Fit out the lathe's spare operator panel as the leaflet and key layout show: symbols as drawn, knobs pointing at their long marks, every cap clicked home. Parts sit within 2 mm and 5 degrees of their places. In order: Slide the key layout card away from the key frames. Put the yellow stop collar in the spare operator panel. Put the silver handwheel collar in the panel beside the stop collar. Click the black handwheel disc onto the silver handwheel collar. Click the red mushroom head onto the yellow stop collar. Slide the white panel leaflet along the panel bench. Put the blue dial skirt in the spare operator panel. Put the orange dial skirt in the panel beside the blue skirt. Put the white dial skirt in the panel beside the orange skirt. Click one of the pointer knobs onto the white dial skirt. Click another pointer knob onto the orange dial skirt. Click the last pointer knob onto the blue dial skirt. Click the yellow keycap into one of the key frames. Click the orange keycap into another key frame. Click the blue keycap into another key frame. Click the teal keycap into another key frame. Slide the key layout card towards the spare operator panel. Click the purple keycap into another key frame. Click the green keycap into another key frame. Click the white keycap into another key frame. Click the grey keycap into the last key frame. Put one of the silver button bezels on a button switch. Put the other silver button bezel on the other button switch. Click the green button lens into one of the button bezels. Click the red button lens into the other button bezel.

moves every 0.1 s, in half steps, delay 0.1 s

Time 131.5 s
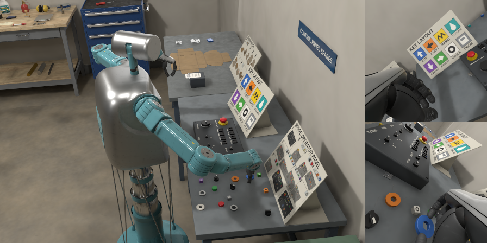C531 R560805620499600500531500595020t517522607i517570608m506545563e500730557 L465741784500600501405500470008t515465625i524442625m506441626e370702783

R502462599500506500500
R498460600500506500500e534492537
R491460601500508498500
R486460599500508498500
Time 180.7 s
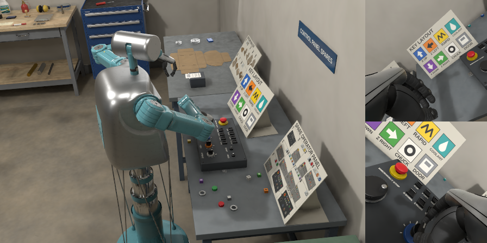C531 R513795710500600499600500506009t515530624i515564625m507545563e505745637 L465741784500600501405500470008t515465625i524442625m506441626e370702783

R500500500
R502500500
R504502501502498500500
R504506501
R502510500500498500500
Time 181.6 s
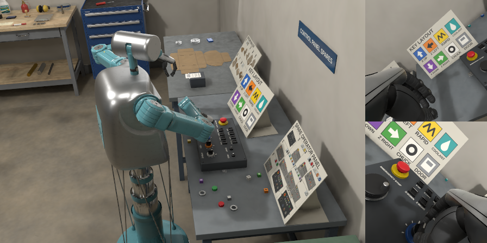C531 R513798710500600500600500508009t515530624i515564625m507545563e504746637 L465741784500600501405500470008t515465625i524442625m506441626e370702783

R500518500
hold
hold
R500504498
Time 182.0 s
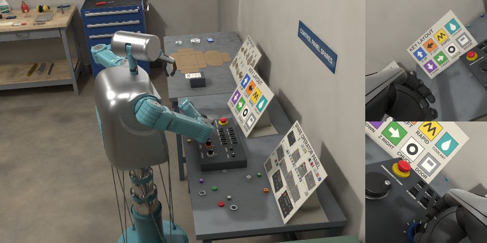C531 R513799710500600500600500508009t514530624i515564625m507545563e504746637 L465741784500600501405500470008t515465625i524442625m506441626e370702783

R500496498e506492500
R500496500
hold
hold
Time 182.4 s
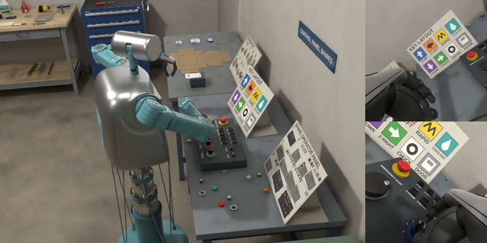C531 R513799710500600500600500508009t515530624i515564625m507545563e505745637 L465741784500600501405500470008t515465625i524442625m506441626e370702783

Rt501511497i501490497
R500500500t500499500i500499500
Ri500501500
Rt500499500i500501500
R500494500t500499500i500502500
R500488500t500498500i500502500
R502480500t500494500i500505500m500499504
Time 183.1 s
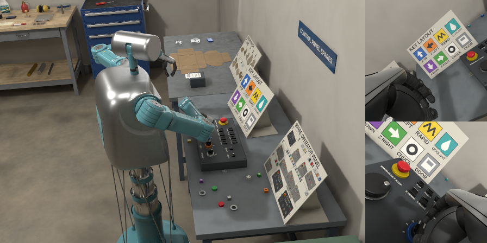C531 R513798710500600500600500508014t514527624i515567625m507545563e505745637 L465741784500600501405500470008t515465625i524442625m506441626e370702783

R500478500i500504500m500498507
R500484500m499498507
Rt501499500i500501500m499500506
Rm499501504
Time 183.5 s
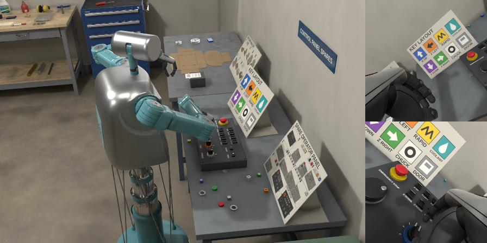C531 R513794710500600500600500508020t514522624i515571625m506543570e505744637 L465741784500600501405500470008t515465625i524442625m506441626e370702783

Rm500500502
Rm500500502
R498496501500492500500t500504500i500496500
R495488503500476500500m500501501
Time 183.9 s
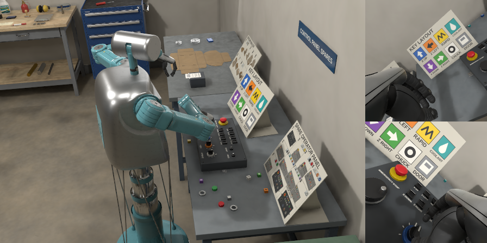C531 R513794710500600500600500508020t515522624i515572625m506543573e505744637 L465741784500600501405500470008t515465625i524442625m506441626e370702783

R491484504500464500500t500501500i500499500
R484486504500460500500t500508499i501493499m500500499
R482488508500460500500t500501500i500498500m500500501
R480492507500462502500t501508498i501492498m500500499e519484482
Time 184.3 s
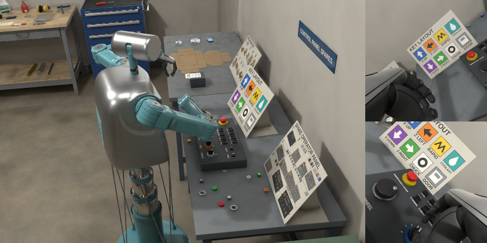C531 R511791711500600500595500533012t515528624i516566625m506543573e509742633 L465741784500600501405500470008t515465625i524442625m506441626e370702783

R477496509500462502500t500498501i500502501m500500501e516484483
R477500509500460500500e514488485
R475504510502460500500i499503501e510492486
R475506510502462500500t500498500
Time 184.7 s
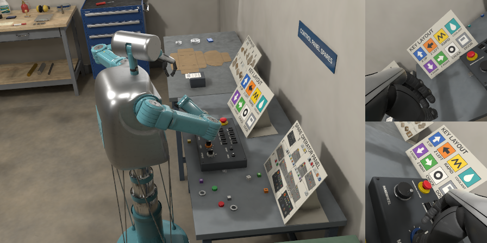C531 R506791713500600500581500558013t515527625i516567626m506543574e512739630 L465741784500600501405500470008t515465625i524442625m506441626e370702783

R475508510500460500500
R474512512500460502500
R474516512500460502500
R475520510500462500500
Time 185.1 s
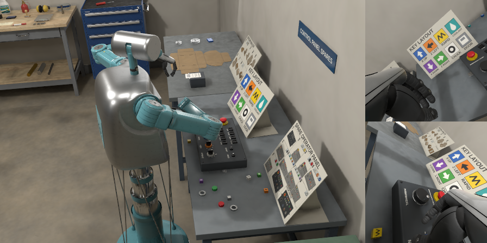C531 R500793715500600500562500579014t515526624i515567625m506543574e513738628 L465741784500600501405500470008t515465625i524442625m506441626e370702783

R473522510500462500500
R473526510502460500500e504494501
R474528512501460502500
R477530511500462502500
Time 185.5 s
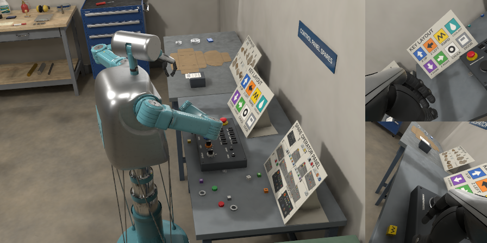C531 R495798718500600500537500593014t515526624i515567625m506543574e514738628 L465741784500600501405500470008t515465625i524442625m506441626e370702783

R475532510500462500500
R477532509502460500500
R480532507502460500500
R486530507500460500500
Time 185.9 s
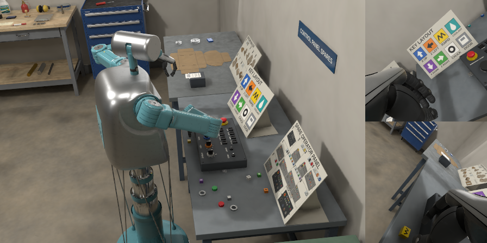C531 R490804720500600500509500600014t515526624i515567625m506543574e514737630 L465741784500600501405500470008t515465625i524442625m506441626e370702783

R491524504500470500500
R495512503500486502500
R498504500500496502500
hold
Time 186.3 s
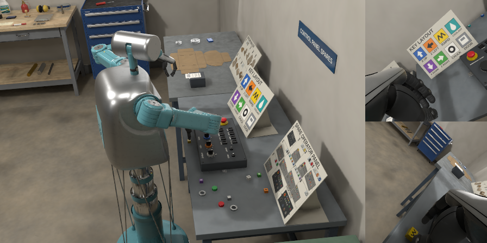C531 R488809720500600500492500600014t515526624i515567625m506543574e514735632 L465741784500600501405500470008t515465625i524442625m506441626e370702783

hold
R500510500500506498500
R500522502500508498500
R500528500500506500500e489516503
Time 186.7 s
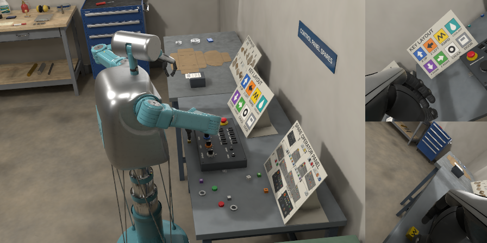C531 R488810720500600500494500600014t515526624i515567625m506543574e513735632 L465741784500600501405500470008t515465625i524442625m506441626e370702783

R500526500e491510504
R500522500e493510502
R500518500e493510502
Re498506501
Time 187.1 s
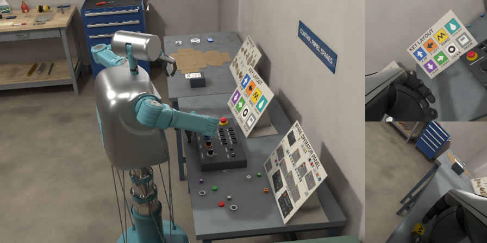C531 R488815720500600500495500600014t515526624i515567625m506543574e511738633 L465741784500600501405500470008t515465625i524442625m506441626e370702783

R500502500
hold
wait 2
Rt500505500i500495500
hold
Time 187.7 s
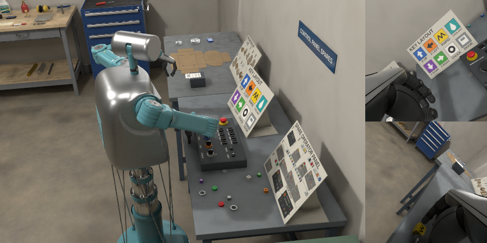C531 R488816720500600500495500600014t515526624i515567625m506543574e511739633 L465741784500600501405500470008t515465625i524442625m506441626e370702783

Rt500505500i500495500
Rt500504500i501494500
Rt500504500i501494500
Rt500502499i500497499
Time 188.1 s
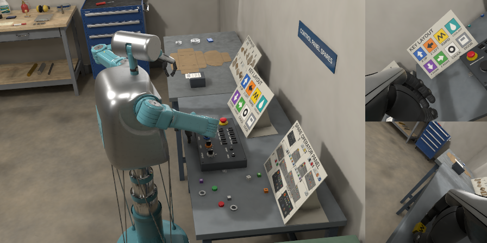C531 R488816720500600500495500600007t515531625i515562626m506543574e511739633 L465741784500600501405500470008t515465625i524442625m506441626e370702783

Rt501506498i501494497m500500498
Rt501508497i501493497m500500497
R500492500t500509498i501492498m500500497
R500476500m500500497
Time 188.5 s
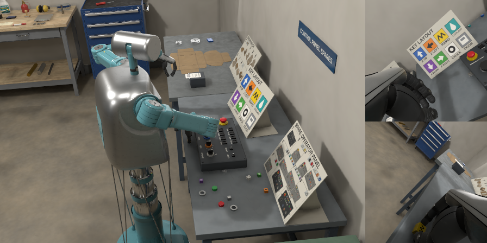C531 R488816720500600500495500600005t516531624i516560625m506543573e511739633 L465741784500600501405500470008t515465625i524442625m506441626e370702783

R504456501m500500497
R506438500t501508498m500500497
R520428495
R535426490m500500497e533440483
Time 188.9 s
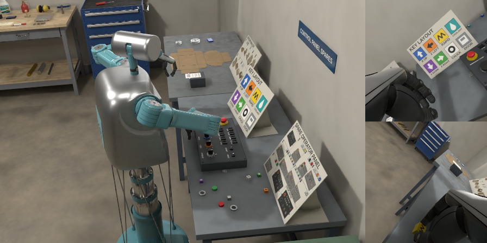C531 R489807720500600500495500600005t515532624i515560626m506544569e514735632 L465741784500600501405500470008t515465625i524442625m506441626e370702783

R557434485e532436479
R579446482m500500497e528442470
R594462478e523452466
R603476474m500500497e518460467
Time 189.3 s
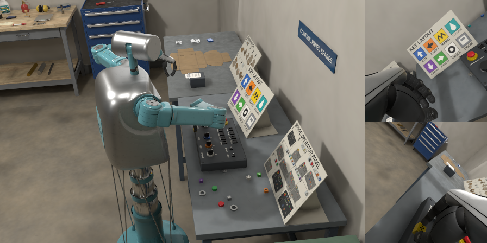C531 R500794718500600500495500600005t515532624i515560626m506544566e520723627 L465741784500600501405500470008t515465625i524442625m506441626e370702783

R608488473
R610496474
R607504475m500501499
R603514474500498500500
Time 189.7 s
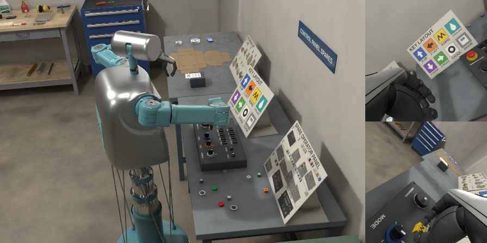C531 R522790712500600500495500600005t515532624i515560626m507544563e523717621 L465741784500600501405500470008t515465625i524442625m506441626e370702783

R596520477
R585524480
R568526484
R550528488
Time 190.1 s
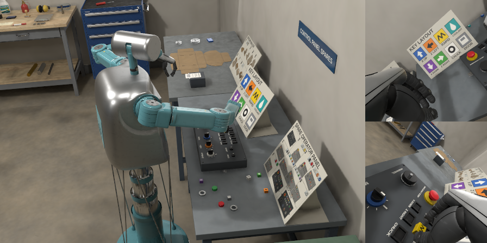C531 R542794708499600500495500600006t515532624i515560626m507545563e521724620 L465741784500600501405500470008t515465625i524442625m506441626e370702783

R531524491
hold
hold
R500500502
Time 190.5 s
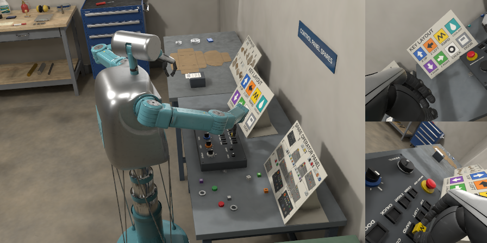C531 R550798706500600500495500600006t515532624i515560626m507545563e519728623 L465741784500600501405500470008t515465625i524442625m506441626e370702783

R502500500
hold
R500500500
R500504502
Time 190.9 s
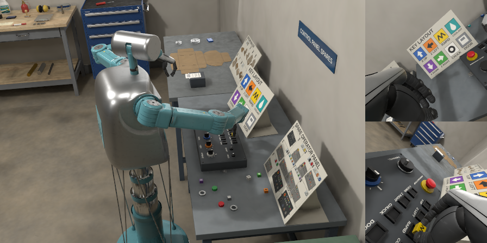C531 R550798706500600500495500600006t515532624i515560626m507545563e519728624 L465741784500600501405500470008t515465625i524442625m506441626e370702783

R500508502500502500500
R500510502
R502512500
R500512500
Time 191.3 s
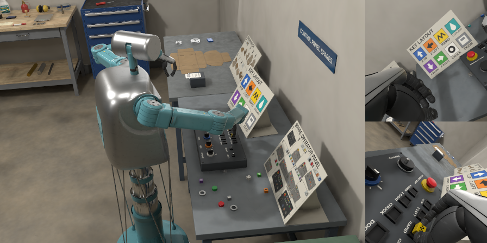C531 R550800706500600500495500600006t515532624i515560626m507545563e519729624 L465741784500600501405500470008t515465625i524442625m506441626e370702783

R500512500
R500512500
R500510500
hold
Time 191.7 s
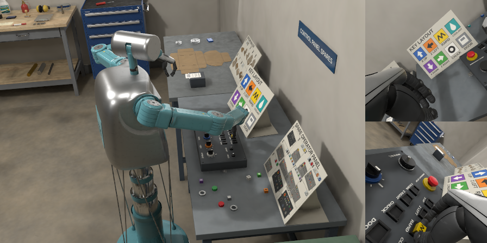C531 R550802706500600500495500600006t515532624i516560626m507545563e518730625 L465741784500600501405500470008t515465625i524442625m506441626e370702783

hold
R500504500t501504499i501496499
R500500500t500501500i500501500
Rt500499500
R500498500t500499500i500502500
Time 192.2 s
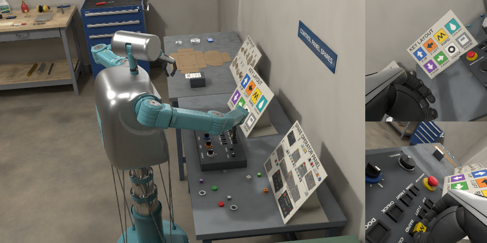C531 R550802706500600500495500600007t515531625i516561626m507545563e518730625 L465741784500600501405500470008t515465625i524442625m506441626e370702783

R500484500t500498500i500502500
R500466498t500497500i499503500e514472485
R497454489500502500500t500495500i499505500m500499504
R490450475500506500500t500498500
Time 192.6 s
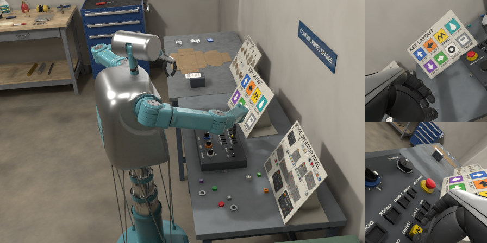C531 R550797706500600500496500600011t515528625i515564626m507545563e519728624 L465741784500600501405500470008t515465625i524442625m506441626e370702783

R480450448500510500500m500498505
R470452422500510500500m500500506
R463462406500510500500
R459472401500510502500m500500503e499456388
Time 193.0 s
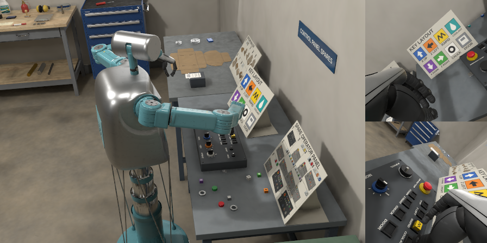C531 R545787694501600500502500600014t515526625i515567626m507543570e524718608 L465741784500600501405500470008t515465625i524442625m506441626e370702783

R458482397500510502500m500500502e488462390
R458490395500510502500m500500502
R458496395500510502500
R458500395500508502500m499501502
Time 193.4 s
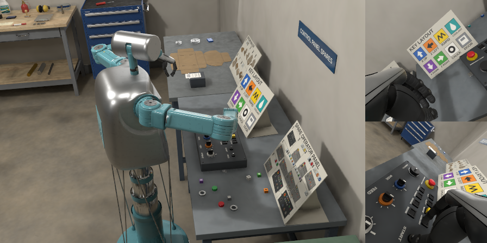C531 R536784672501600500510499600014t515526625i515567626m507543573e522711585 L465741784500600501405500470008t515465625i524442625m506441626e370702783

R458504397500508502500
R459508399498510501500
R463510408498510501500
R468512422500508502500
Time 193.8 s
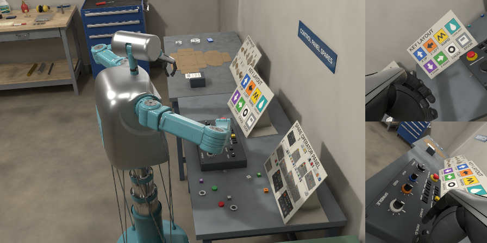C531 R528784651501600500517500599014t515526625i515567626m506544574e512710564 L465741784500600501405500470008t515465625i524442625m506441626e370702783

R476516438500506500500
R482518454500506500500
R490512475
hold
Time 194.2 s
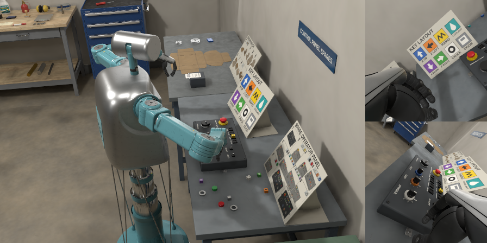C531 R523787639501600501522499598014t515526625i515567626m506544574e502710552 L465741784500600501405500470008t515465625i524442625m506441626e370702783

hold
hold
R502500500498502500500 B500500502
B502500510
R500500500500500500500 B504500521
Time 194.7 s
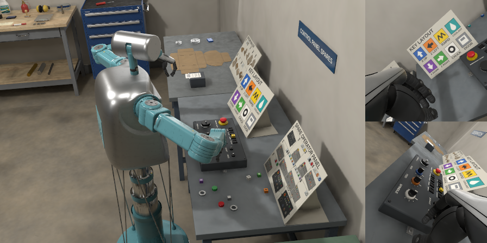C531 R523788639501600500522500598014t515526625i515567626m506544574e502710552 L465741784500600501405500469008t515465625i524442625m506441626e370702783

B506501533
B507501543
B509501552
B510501560
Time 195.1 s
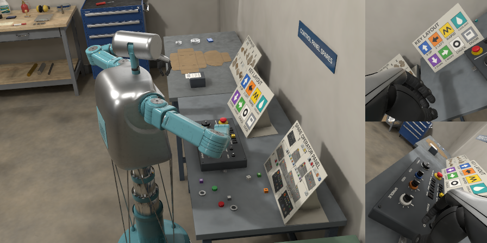C531 R527788649501600500513500599014t515526625i515567626m506544574e514710560 L456741789500600501408500461008t515465625i524442625m506441626e361702779

B511502567
B512502572
B513502575
B513502577
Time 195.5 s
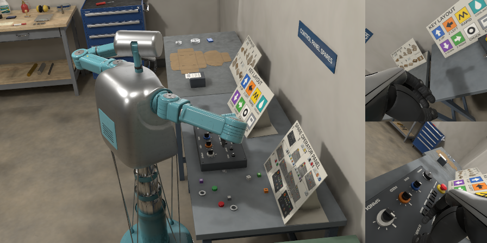C531 R531788672500600500493500600014t515526625i515567626m506544574e536710583 L434741795500600501418500443008t515465625i524442625m506441626e343702766

R500500500 B513502578
B513502576
B512502573
B511502569
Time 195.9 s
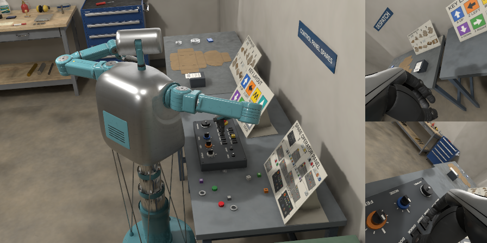C531 R531788700500600500470500595014t515526625i515567626m506544574e556710614 L407741797500600501433500426008t515465625i524442625m506441626e326702747

B511501563
B510501555
B508501546
B506501536
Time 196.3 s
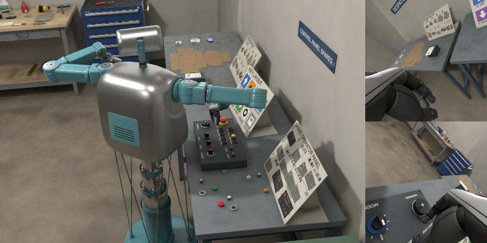C531 R525788723500600500452500588014t515526625i515567626m506544574e567710643 L386741793500600501449500414008t515465625i524442625m506441626e315702729

B504501526
B502500515
hold
hold
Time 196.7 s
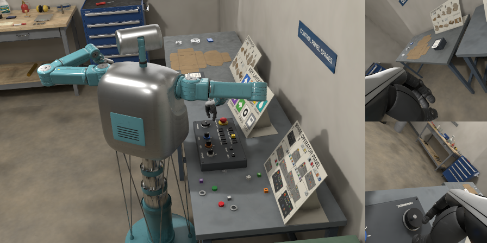C531 R521787732500600500445500583014t515526625i515567626m506544574e570710656 L376741791500600500456500410008t515465625i524442625m506441626e312702721

hold
hold
hold
hold
